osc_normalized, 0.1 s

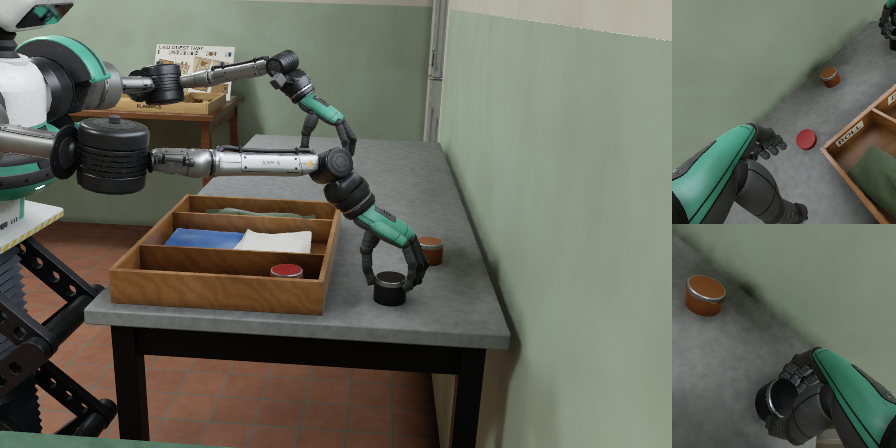R 736 -37 878, 1 0 -100, 100 6 1, 49, tips 15 15 124, 21 79 126, 3 80 125, -12 74 122, -28 75 109. L 571 373 991, 1 -1 -100, -100 9 -1, 76, tips 15 -1 124, 21 -92 126, 4 -92 125, -13 -92 121, -27 -93 108. Base. Camera 749 -1103 1325, -10 94 -32, 99 11 3

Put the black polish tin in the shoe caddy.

[-0.004, -0.001, 0.056, 0.006, -0.003, 0.007, 0.29, 0.000, 0.007, 0.000, -0.002, -0.007, -0.002, 0.000, 0.000, 0.000, 0.000, 0.000, 0.000, 0.000, 0.000, 0.000, 0.010, 0.010, -0.002, 0.000, 0.000, 0.014, -0.59, 0.000, 0.000, 0.000, 0.000, 0.000, 0.000, 0.000, 0.000, 0.000, 0.000, 0.000, 0.000, 0.000, 0.000, 0.000, 0.000, 0.000, 0.000]
